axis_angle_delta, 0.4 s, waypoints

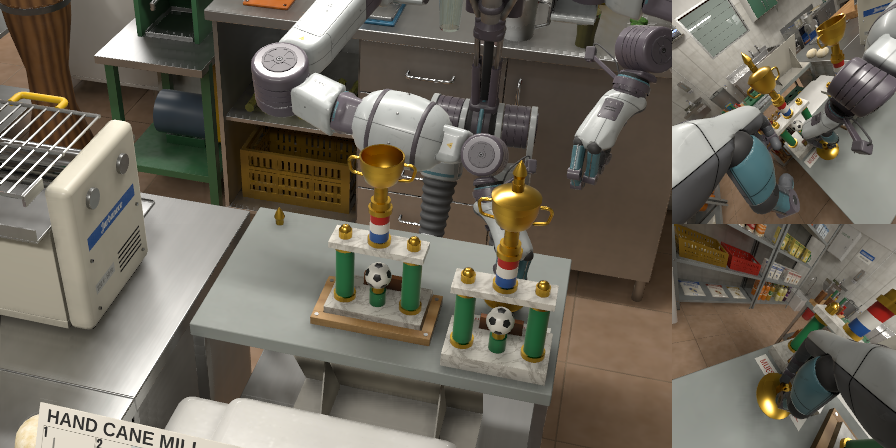R 647 154 71, 1 -1 -100, 86 51 0, 2, tips 19 42 153, 24 76 154, 9 54 85. L 577 271 285, 0 0 -100, -94 34 0, 28, tips 24 -24 134, 25 -92 135, 9 -54 93. Base. Camera 2157 236 1273, -78 -22 -58, -27 96 0

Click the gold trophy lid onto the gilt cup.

right position: -1.1 -1.8 9.3; rotation: 0.49 -0.08 -0.87 0.4; gripper: 0.0; thumb: 0.6 2.3 -0.8; index: 0.4 -2.2 -0.8; middle: 0.0 0.0 -0.5
left position: 0.0 -0.1 0.0; thumb: 0.0 0.0 0.0; index: 0.0 0.0 0.0; middle: 0.0 0.1 0.0
base: 0.0 0.0 0.0
